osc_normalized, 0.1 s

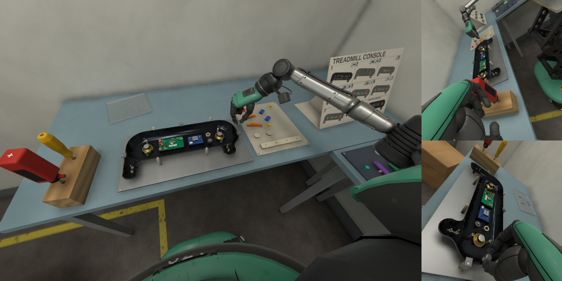R 501 -245 99, 0 1 -100, 26 96 0, 1, tips 15 35 124, 16 58 126, 6 44 68, -10 41 60, -22 40 54. L 342 460 223, -1 0 -100, -26 97 0, 16, tips 17 -25 107, 17 -68 108, 6 -43 74, -10 -41 66, -21 -39 59. Base. Head -15 47. Camera 117 -20 514, 59 -18 -79, -25 -97 2

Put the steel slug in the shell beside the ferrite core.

[0.039, 0.143, -0.002, 0.000, 0.000, 0.000, 1.00, 0.000, 0.000, 0.000, 0.000, 0.000, 0.000, 0.000, 0.000, 0.000, 0.000, 0.000, 0.000, 0.000, 0.000, 0.000, 0.000, 0.000, 0.000, 0.000, 0.000, 0.000, 0.68, 0.000, 0.000, 0.000, 0.000, 0.000, 0.000, 0.000, 0.000, 0.000, 0.000, 0.000, 0.000, 0.000, 0.000, 0.000, 0.000, 0.000, 0.000, 0.000, 0.000]
